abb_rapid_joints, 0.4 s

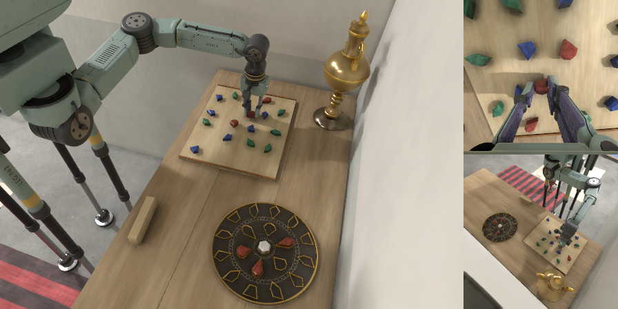R joints -97 100 95 87 -101 -86 -81, 566 459 39, 0 0 -100, -100 -4 0, 24. Torso joints 603. Base. Camera 862 -341 794, -28 59 -76, 90 43 0
MoveAbsJ [-96.7,100.3,94.5,86.5,-100.6,-86.2,-81.1], vmax, fine, tool0;
g_MoveTo 24.3;
Set_torso [602.6];
Set_base [0.0,0.0,0.0];

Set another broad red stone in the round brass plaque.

MoveAbsJ [-96.4,102.6,93.0,87.0,-102.7,-87.8,-80.6], vmax, fine, tool0;
g_MoveTo 0.4;
